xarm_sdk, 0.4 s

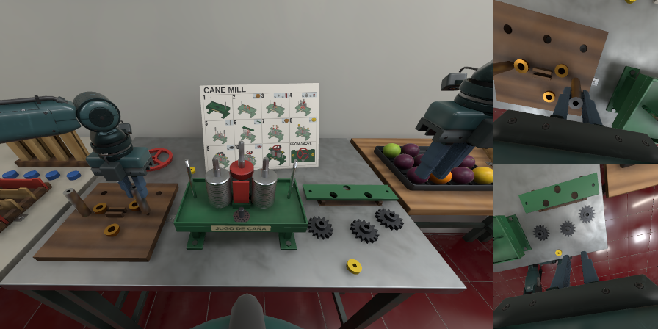R 384 -336 211, 0 0 -100, -1 -100 0, 21. L 450 274 87, 0 0 -100, -1 -100 0, 22. Base. Head 0 38. Camera 116 0 433, 79 0 -61, 0 -100 0
right.set_servo_cartesian([383.8, -336.2, 210.9, 179.9, 0.0, -0.4])
right.set_gripper_position(160)
left.set_servo_cartesian([449.6, 273.6, 86.7, 179.9, 0.1, -0.3])
left.set_gripper_position(167)
base.move(0.0, 0.0, 0.0)
head.move(0.1, 37.8)

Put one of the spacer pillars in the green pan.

right.set_servo_cartesian([383.5, -336.6, 210.9, 179.9, 0.0, -0.4])
left.set_servo_cartesian([449.1, 248.4, 155.1, 179.9, 0.2, -0.3])
left.set_gripper_position(1)
head.move(0.0, 37.8)
